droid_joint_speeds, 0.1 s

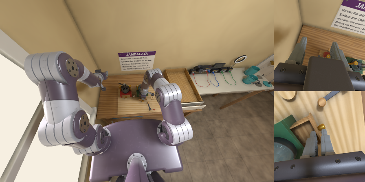R joints -10 60 36 68 0 16 -64, 456 -120 956, 0 0 -100, -96 27 0, 13. L joints 3 7 33 116 0 -32 0, 536 216 1297, 82 5 -57, 6 -100 0, 60. Torso joints 981. Base. Camera 12 -6 1842, 52 -5 -85, -10 -100 0

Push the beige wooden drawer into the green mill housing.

[-0.04, -0.15, 0.19, 0.21, -0.02, -0.24, 1.69, 0.90, 0.00, 0.00, 0.00, 0.00, 0.00, 0.00, 0.00, 0.36, 0.000, 0.000, 0.000, 0.00]
